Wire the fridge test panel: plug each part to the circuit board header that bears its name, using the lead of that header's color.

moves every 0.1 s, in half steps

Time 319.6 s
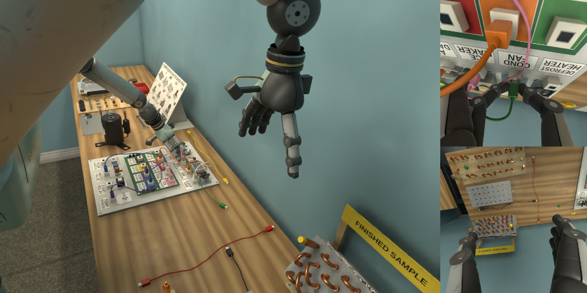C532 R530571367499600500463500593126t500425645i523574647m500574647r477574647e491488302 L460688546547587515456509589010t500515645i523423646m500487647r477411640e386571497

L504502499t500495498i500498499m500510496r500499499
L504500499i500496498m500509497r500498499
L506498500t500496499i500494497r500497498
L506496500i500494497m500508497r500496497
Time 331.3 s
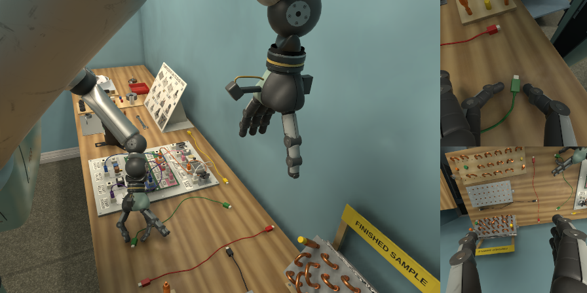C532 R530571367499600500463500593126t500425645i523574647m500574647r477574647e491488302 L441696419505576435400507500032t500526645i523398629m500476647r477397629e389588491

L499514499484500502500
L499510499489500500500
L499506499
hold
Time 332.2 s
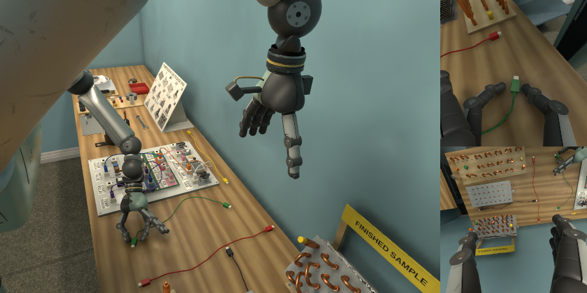C532 R530571367499600500463500593126t500425645i523574647m500574647r477574647e491488302 L441696419512569429401517500026t500523645i523398629m500479647r477397629e387588491

Lt500495499m500508498
Lt500480492i500504503m500529486r500502502
L500500497t500498500i500499500m500502500r500500499
Lt500499500i500499499m500500501
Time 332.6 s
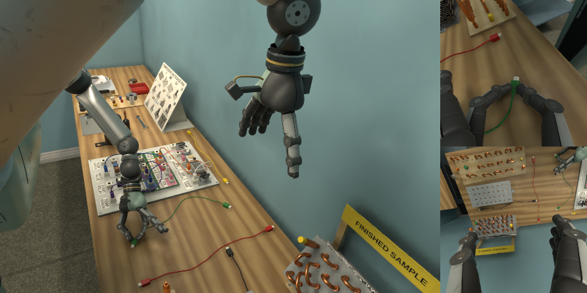C532 R530571367499600500463500593126t500425645i523574647m500574647r477574647e490488302 L441696419515569429402521500006t500514644i523399630m500490645r477399631e385587491

Lt500484493i500502502m500526486r500501501
L499500499t500469480i500506505m500544464r500503502
Lt500468478m500545461r500505504
Lt500475484i500506505m500539468r500507505
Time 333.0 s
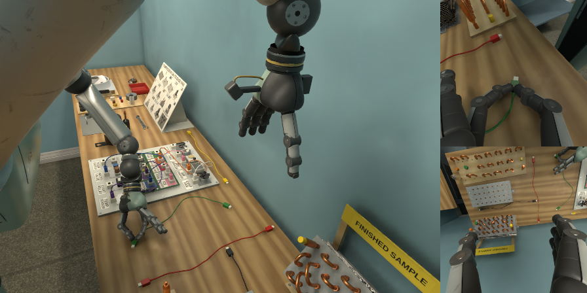C532 R530571367499600500463500593126t500425645i523574647m500574647r477574647e490488302 L441696419515568429402521500000t500509641i523404634m500492645r477404635e385587491

Lt500479488i500507505m500535474r500506505
Lt500482490i500507505m500533477r500507505
Lt500483491i500507504m500531479r500507504
Lt500484492i500507504m500530480r500504503
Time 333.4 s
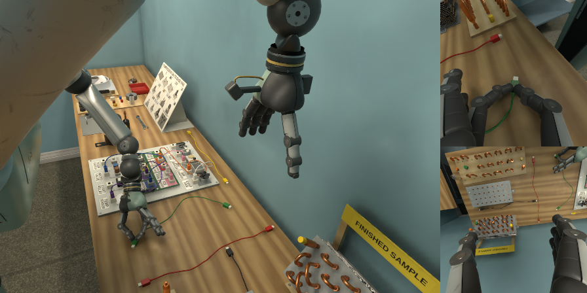C532 R530571367499600500463500593126t500425645i523574647m500574647r477574647e491488302 L441696419515568428402521500000t500509641i523412640m500492645r477413641e385587491

Lt500485492m500529481r500502501
L496500499t500492496i500499499m500520488r500497498
L496498499t500505501i500489493m500501498r500495496
Lt500515503i500484489m500486501r500485488
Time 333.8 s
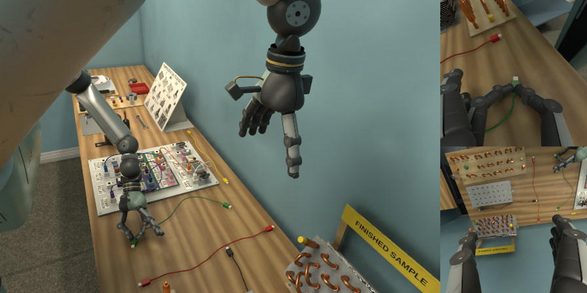C532 R530571367499600500463500593126t500425645i523574647m500574647r477574647e490488302 L441695419515569429402521500000t500511642i523408637m500493644r477413641e385587491

L499500499499500501500t500517503i500486490m500482502
L501500499496500510500t500517503m500483503r500487490
L504500499496500518500t500512502m500492502
L504500499495500520500t500503501m500498501r500494495
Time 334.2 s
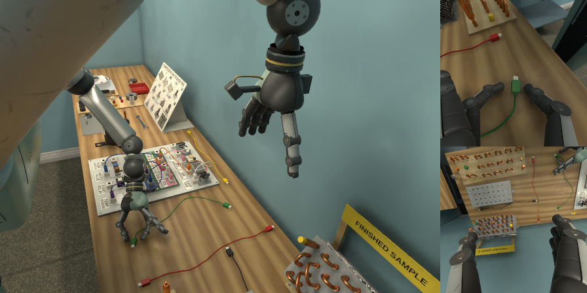C532 R530571367499600500463500593126t500425645i523574647m500574647r477574647e490488302 L441696419510568427401514499033t500527645i523398630m500476647r477401632e387588491

L503504497497500517500t500499500r500496497
L501506496499500510500
L500508497
L497506497
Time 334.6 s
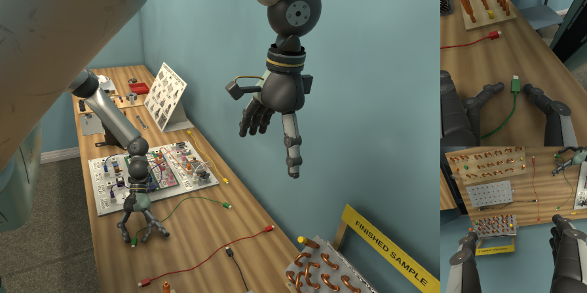C532 R530571367499600500463500593126t500425645i523574647m500574647r477574647e490488302 L441697419505567426400506499033t500526645i523398630m500476647r477399630e391590490

L497504497t500499500r500498498
L499502499
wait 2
L499500499
L499498499
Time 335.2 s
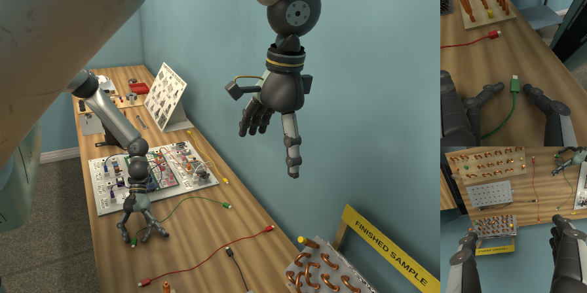C532 R530571367499600500463500593126t500425645i523574647m500574647r477574647e490488302 L441698419505567426400506499032t500526645i523398630m500476647r477399631e391590490

L496498499501490499500
L493498499500480500500
L492498500500484500500
L496500499
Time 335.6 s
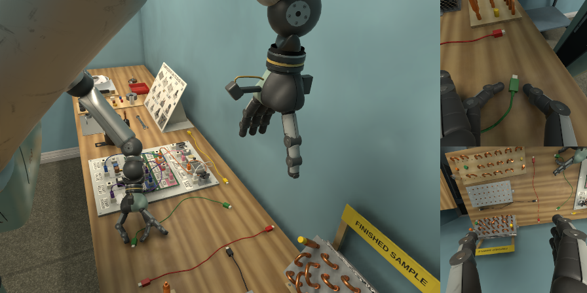C532 R530571367499600500463500593126t500425645i523574647m500574647r477574647e490488302 L440697419512567427401506490032t500525645i523398629m500476647r477399631e386589490

hold
hold
Lt500498500m500502500r500498498
Lt500495500m500506500
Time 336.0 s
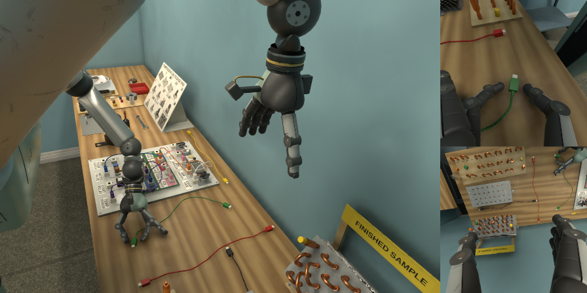C532 R530571367499600500463500593126t500425645i523574647m500574647r477574647e490488302 L440698419512567427401506489031t500526645i523398629m500476647r477399631e386589490

Lt500491500m500509500
L499502496t500489500r500498498
Lt500488496i500501501m500518493r500499499
Lt500473486i500503503m500539476r500502501
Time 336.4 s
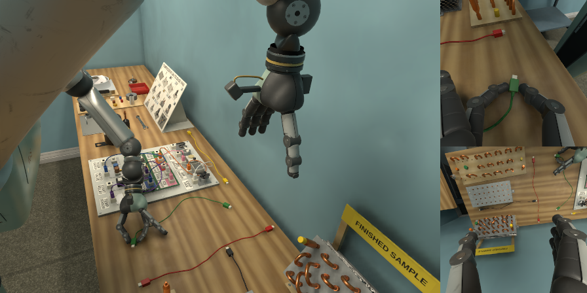C532 R530571367499600500463500593126t500425645i523574647m500574647r477574647e490488302 L440698419512567427401506489016t500518645i523398629m500484647r477400631e386589490

Lt500461474i500506505m500552455r500504503
Lt500461473i500508506m500552453r500506505
L499498499t500466479i500506505m500547462r500507505
Lt500472484i500506505m500543470r500507505
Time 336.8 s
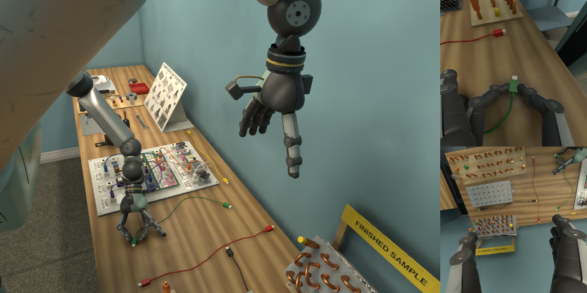C532 R530571367499600500463500593126t500425645i523574647m500574647r477574647e491488302 L440698419512567427401506489008t500514643i523405636m500488645r477406637e386589490

Lt500470481i500507504m500545466r500505504
Lt500466478i500506504m500549460
Lt500463474i500505503m500552452
Lt500462472i500507504m500553449
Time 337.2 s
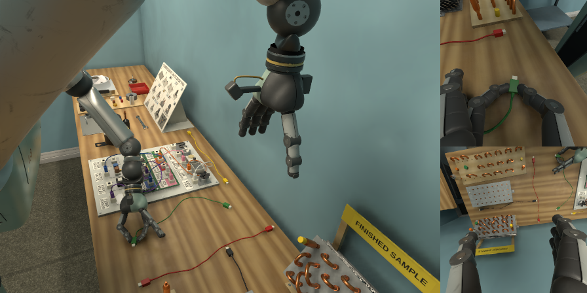C532 R530571367499600500463500593126t500425645i523574647m500574647r477574647e490488302 L440698419512567427401507489008t500514643i523412640m500488645r477409639e386589490

Li500505503
Li500504502
Li500503501
hold
Lt500463473i500503501
Li500504501
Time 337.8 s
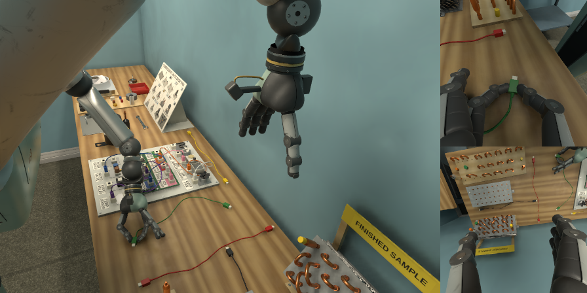C532 R530571367499600500463500593126t500425645i523574647m500574647r477574647e490488302 L440698419513567427401507489008t500513642i523421644m500487645r477410639e386589490

hold
Lt500470482i500501501m500546465r500499499
L499498496t500489495i500498500m500519492r500501500
L499496496500500500500t500501500i500498499m500501500r500499500
L497496497500498492500m500500499
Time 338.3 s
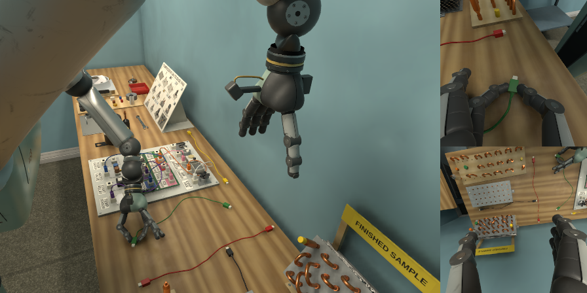C532 R530571367499600500463500593126t500425645i523574647m500574647r477574647e490488302 L440697419513567427401507489010t500514643i523421645m500486646r477411640e386589490

L497496497501498484500t500501500m500500499r500499499
L497496500503500483500
L499496499501500484500t500501500m500501500
L500496497501500490500m500501499
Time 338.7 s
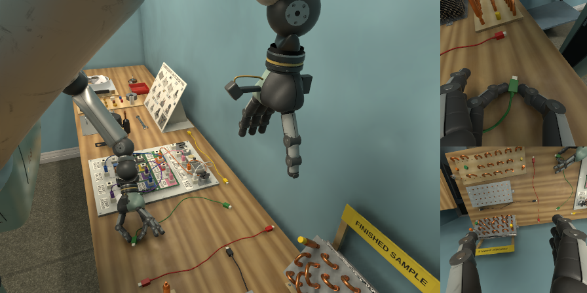C532 R530571367499600500463500593126t500425645i523574647m500574647r477574647e490488302 L440697419520566428402517489014t500516643i523421644m500484646r477410639e382588491

hold
Lt500500499
L499500499
Lm500501500
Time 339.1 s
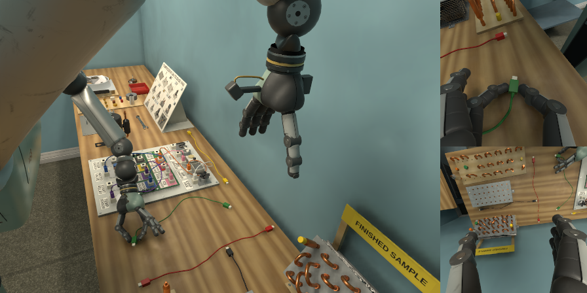C532 R530571367499600500463500593126t500425645i523574647m500574647r477574647e490488302 L440697419522566428403520489014t500517643i523421644m500484645r477410639e381588491

hold
Lt500499500
hold
hold
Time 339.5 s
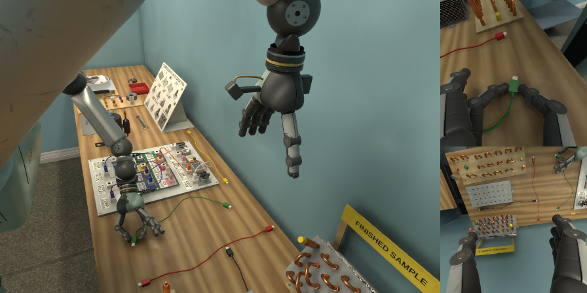C532 R530571367499600500463500593126t500425645i523574647m500574647r477574647e490488302 L440697419522566428403520489014t500517642i523421644m500484645r477410639e381588491

Lt500503502i500478486m500502500r500489491
Lt500502502i500482490r500493495
Li500489494m500503499r500497498
Lt500499500i500502501r500503502
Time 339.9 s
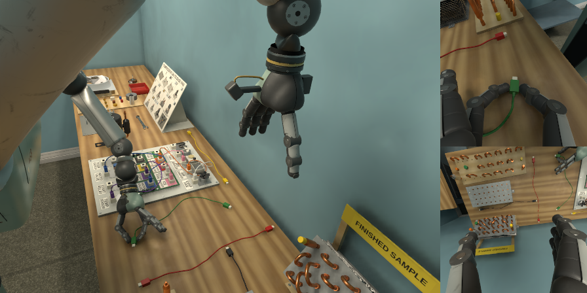C532 R530571367499600500463500593126t500425645i523574647m500574647r477574647e490488302 L440697419522566428403520489015t500519644i523403634m500485645r477403634e381588491

Li500501501m500503500r500503502
Li500501500m500502500r500503502
Li500502501r500503502
Lt500498500i500501501m500502500
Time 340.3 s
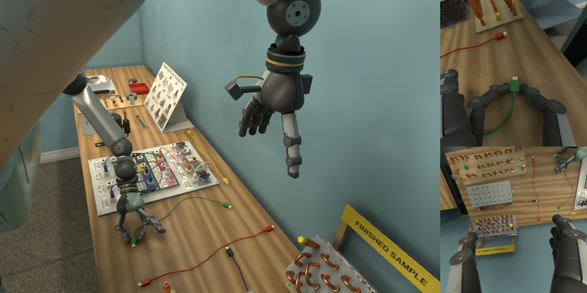C532 R530571367499600500463500593126t500425645i523574647m500574647r477574647e490488302 L440697419522566428403520489014t500519644i523406636m500487646r477407637e381588491

Li500503502
Lm500503499
Lt500498500i500501500
Li500501500m500504499
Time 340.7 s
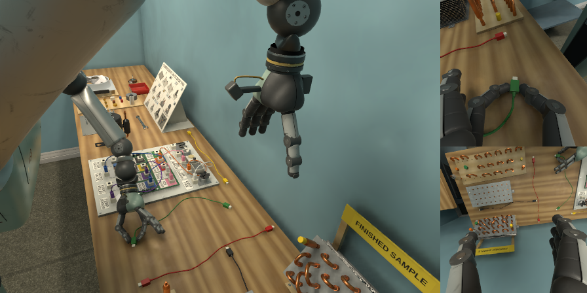C532 R530571367499600500463500593126t500425645i523574647m500574647r477574647e490488302 L440697419522566428403520489013t500518644i523409638m500487646r477409638e381588491

Lt500497499
L500500497500500506500
L500502497497500514500
L501502499497500517500
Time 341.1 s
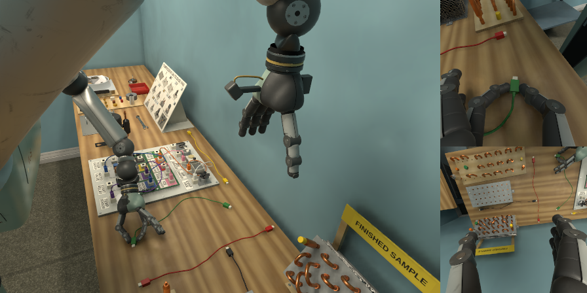C532 R530571367499600500463500593126t500425645i523574647m500574647r477574647e490488302 L440697419519566428402515489013t500518644i523410638m500487646r477409638e383589490

L500502497499500518500
L500502497499500513500
hold
hold
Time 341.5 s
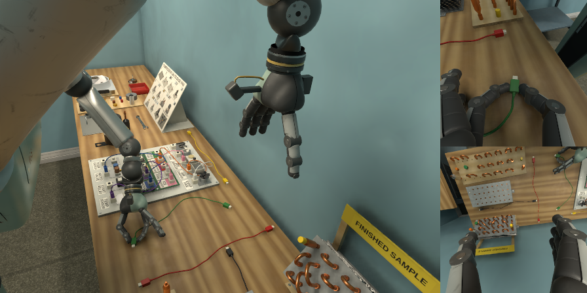C532 R530571367499600500463500593126t500425645i523574647m500574647r477574647e491488302 L440698419513567427401507488012t500517644i523410638m500487646r477408638e385589490

hold
Lt500490497i500499499m500516493
Lt500478490i500500501m500534480r500501501
Lt500465479i500503502m500548460r500504503
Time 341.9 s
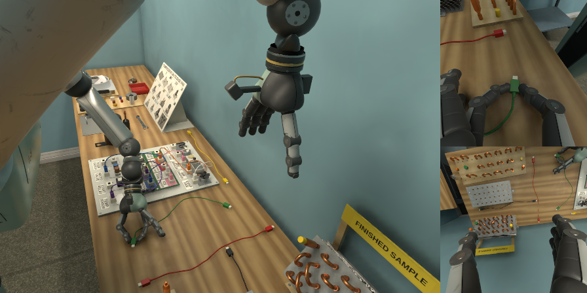C532 R530571367499600500463500593126t500425645i523574647m500574647r477574647e490488302 L440698419513567427401507489010t500516644i523409638m500489646r477408637e385590490

Lt500460471i500506504m500552448r500507504
Lt500461473i500506504m500551451
Lt500463475i500507504m500550453r500507504
Lr500507504
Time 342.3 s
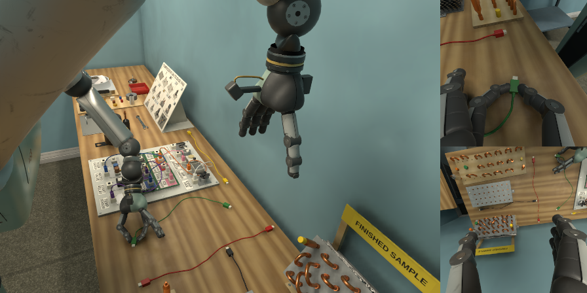C532 R530571367499600500463500593126t500425645i523574647m500574647r477574647e490488302 L440698419513567427401507488008t500515643i523414641m500489645r477411639e385589490

Lm500551453
Li500503501m500551452r500507504
hold
L497500497t500471483m500543467r500505503
L497498497t500489496i500499500m500518492r500501501
L497496497503500503500t500501500i500498499m500501500r500499500
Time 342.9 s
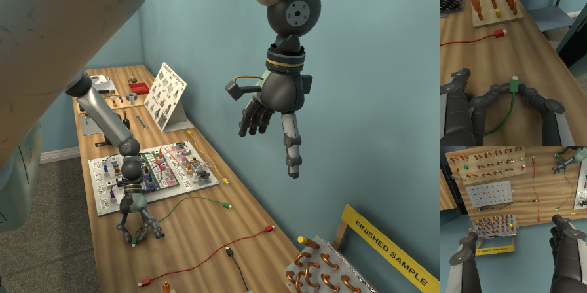C532 R530571367499600500463500593126t500425645i523574647m500574647r477574647e490488302 L440697419514567427401508488009t500515643i523420644m500488646r477412640e385589490

L497494497513500498500m500501500
L500494497523498494500m500500499r500500499
L500496497525496491500t500500499m500500499r500501500
L497498497521496493500t500502499m500498499
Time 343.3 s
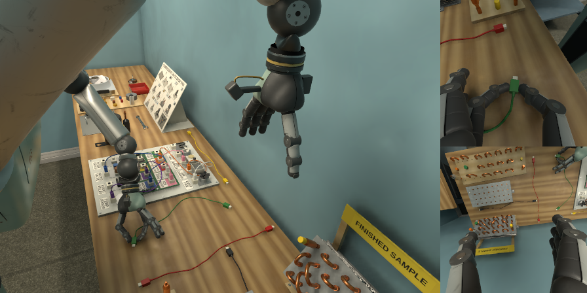C532 R530571367499600500463500593126t500425645i523574647m500574647r477574647e490488302 L440697419517575437401512488013t500517644i523419643m500486646r477412640e382587491

L497500497513498496500t500504500m500498500
L500502497m500498500
hold
hold
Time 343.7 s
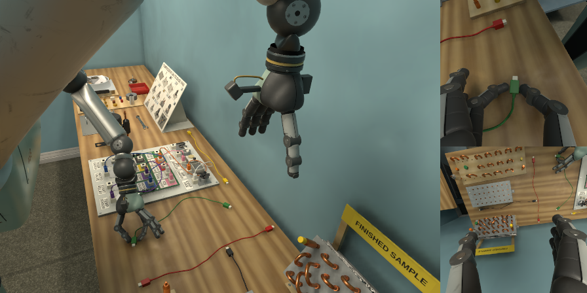C532 R530571367499600500463500593126t500425645i523574647m500574647r477574647e490488302 L440697419519579441402515489017t500519643i523419643m500484646r477412640e382587491

hold
Lt500503501
Lt500503502i500479486m500500501r500485489
L499500499t500499502m500503501
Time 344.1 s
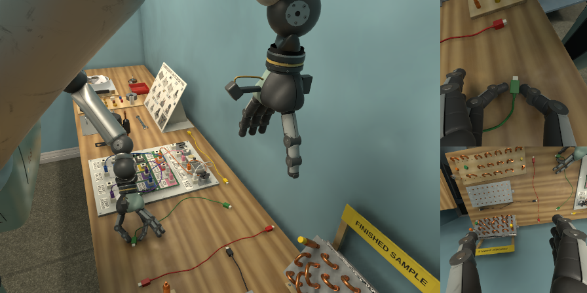C532 R530571367499600500463500593126t500425645i523574647m500574647r477574647e491488302 L440697419519578441402515488018t500519643i523408638m500483646r477405635e382587491

Lt500495502
Lt500498501m500505500
Lt500497501m500503500r500499499
Lt500493497m500514494r500501501
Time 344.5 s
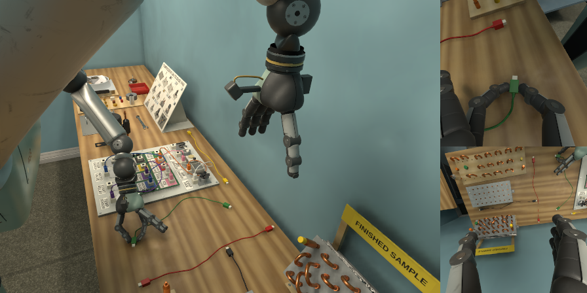C532 R530571367499600500463500593126t500425645i523574647m500574647r477574647e490488302 L440697419519578441402515489013t500517645i523398630m500486647r477397629e381586491

Lt500477488i500504503m500537477r500505504
Lt500464476i500506505m500550457r500506505
Lt500465478i500506505m500548460r500506505
Li500506505r500506505
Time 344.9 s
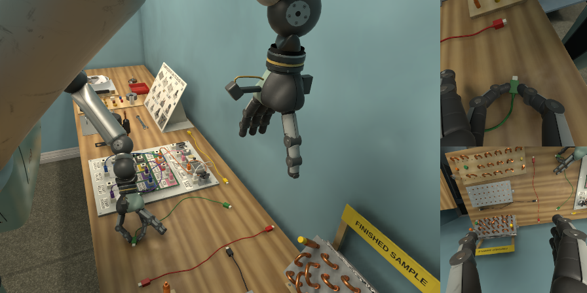C532 R530571367499600500463500593126t500425645i523574647m500574647r477574647e491488302 L440697419519578441402515488008t500514643i523403634m500488646r477403634e382587491

Lt500471484i500506505m500544468r500506505
Lt500476488i500507505m500538476r500507505
Lt500482492i500507504m500531483r500507504
Lt500485494i500506504m500527486r500506504
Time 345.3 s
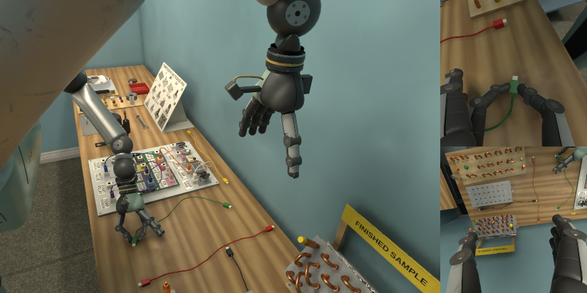C532 R530571367499600500463500593126t500425645i523574647m500574647r477574647e490488302 L440697419519578441402515488009t500515643i523412640m500488646r477412640e382587491

Li500506503r500506503
Lt500482492i500506503m500530483r500506503
Lt500479490i500503502m500534480r500503502
Lt500476487i500504502m500538475r500504502
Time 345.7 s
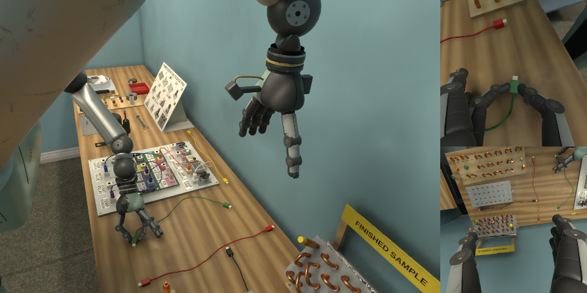C532 R530571367499600500463500593126t500425645i523574647m500574647r477574647e490488302 L440697419519578441402515488009t500515644i523417643m500488646r477417643e381587491

Lt500473485i500503501m500541471r500503501
L499496499t500474486i500501500m500540473r500501500
L499478501t500480490i500503501m500533480r500503501
L500454506501500499500t500481491i500503501m500532481r500504501e495470511
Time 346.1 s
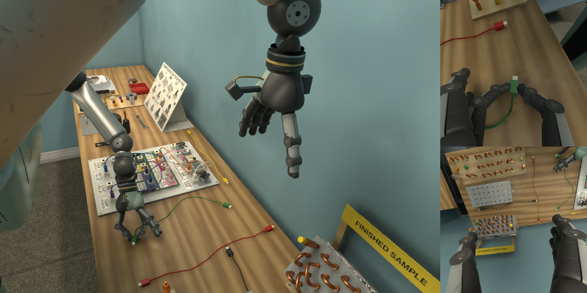C532 R530571367499600500463500593126t500425645i523574647m500574647r477574647e490488302 L440694420519579441402515488009t500515643i523420644m500488646r477420644e381586492

L502434518511504500500
L503426534521508501500r500501501
L506424554531514502500t500478489m500535478r500499500
L508430566534520502500t500474486m500540472
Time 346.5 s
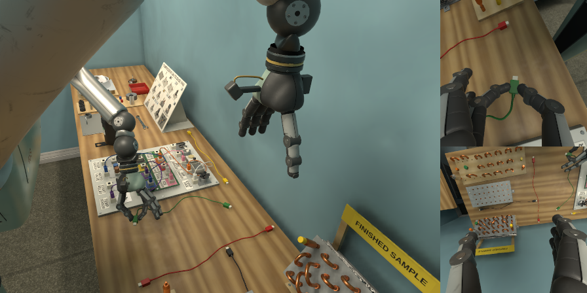C532 R530571367499600500463500593126t500425645i523574647m500574647r477574647e491488302 L442679430515588454401516499009t500515643i523423645m500488646r477422645e378575495

L510436576538522501500t500470483m500545466
L510444582540524499500t500467479m500549459
L510452585538524498500t500464475m500552452
L510458588538524495500t500461471m500554445
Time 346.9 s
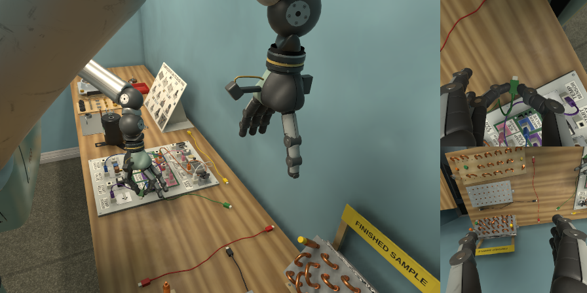C532 R530571367499600500463500593126t500425645i523574647m500574647r477574647e491488302 L444669446510596475403515517008t500514643i523423645m500488646r477423645e378567497

L511464589538526492500t500461472
L513468593539526491500t500463475m500553449
L510472593538526490500
L510476593537526488500t500467479i500502501m500550456r500502501
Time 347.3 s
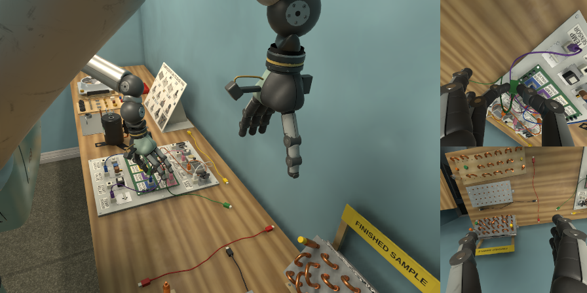C532 R530571367499600500463500593126t500425645i523574647m500574647r477574647e491488302 L446662467514599500409513539008t500514643i523423645m500488646r477423645e375562498

L511480595537526485500t500472484i500503501m500546465r500503501
L511484597534526483500t500477488i500505502m500540473r500505502
L510488596532528481500t500482492i500503501m500533480r500503501
L510492593531528480500t500478489i500499500m500538475r500500499
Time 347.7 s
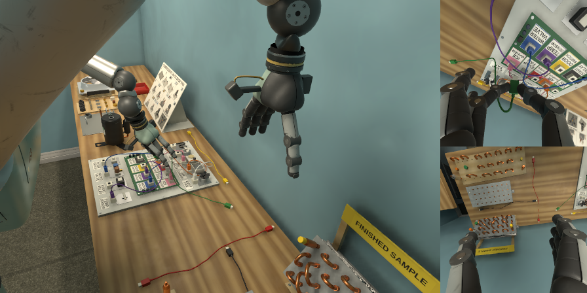C532 R530571367499600500463500593126t500425645i523574647m500574647r477574647e491488302 L449658489528594520421511560009t500515643i523427647m500488646r477426647e365557497

L511496597529528478500t500473485i500497499m500543468r500498499
L510502599528528477500t500469481m500547462r500497499
L509506600527528476500t500465477i500498499m500550455r500497499
L509512597524528476500t500462473m500553448
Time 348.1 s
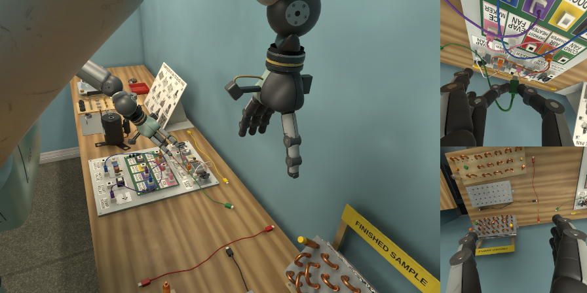C532 R530571367499600500463500593126t500425645i523574647m500574647r477574647e491488302 L452659514549581531438507578008t500514643i523424646m500488646r477424646e356552494

L510518596521528476500t500461472m500554445
L508526595518528479500
L508540589511526486500t500462473
L510550582507524493500
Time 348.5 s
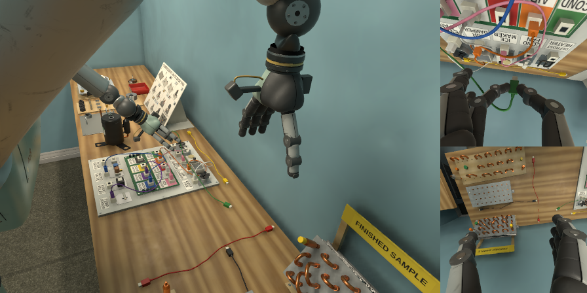C532 R530571367499600500463500593126t500425645i523574647m500574647r477574647e491488302 L454666535565571528456505590008t500514643i523423645m500488646r477423645e359556495

L508558561503516497500
L505558538500508500500e554546508
L502546518e541534504
L503526508t500465477i500501500m500552454r500501501
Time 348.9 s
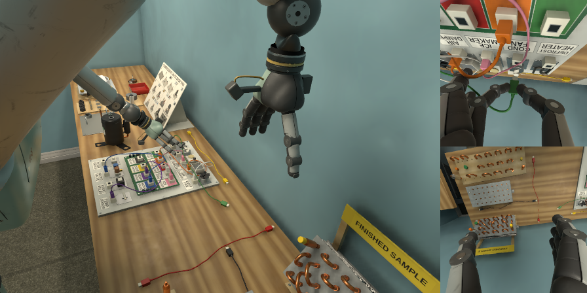C532 R530571368499600500463500593126t500425645i523574647m500574647r477574647e491488301 L456677543566571524462504592008t500514643i523423645m500488646r477423645e368565496

L496520496t500469481i500502501m500547462r500502501
L497508497t500474486i500505502m500542470r500506502
L499504499t500479490m500536478r500505502
Lt500482492i500501501m500532482r500501500
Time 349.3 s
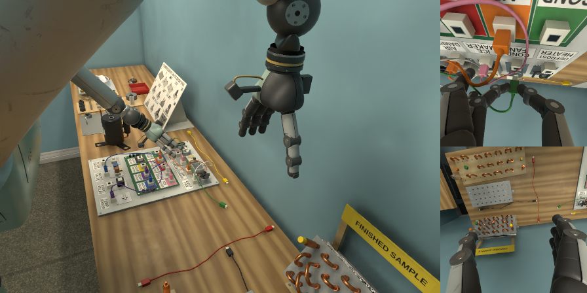C532 R530571367499600500463500593126t500425645i523574647m500574647r477574647e491488301 L455680543566571524462504592008t500514643i523427647m500488646r477427647e370568496

Li500498499m500532481r500498499
Lt500481491i500497499r500496499
hold
hold
Li500498499r500499499
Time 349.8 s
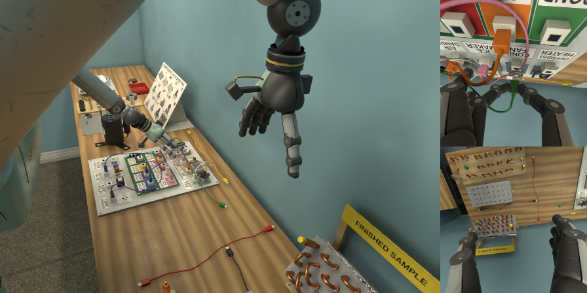C532 R530571367499600500463500593126t500425645i523574647m500574647r477574647e491488302 L456680543566571525461504592009t500515643i523424646m500488646r477423646e370568496

hold
hold
L500496497
hold
hold
L497496497
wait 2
